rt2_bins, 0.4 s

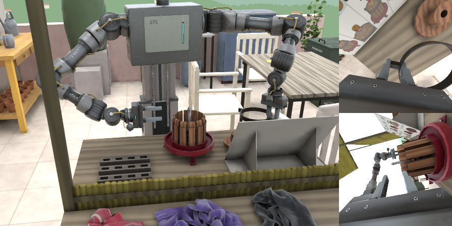R 347 -91 206, 11 99 0, 0 0 -100, 40. L 404 442 135, 1 0 -100, -87 -50 -1, 27. Base. Camera 1662 -349 802, -89 21 -41, 23 97 -2

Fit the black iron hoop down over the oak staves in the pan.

0 128 128 128 128 128 128 163 119 65 171 128 127 179 252 128 128 128
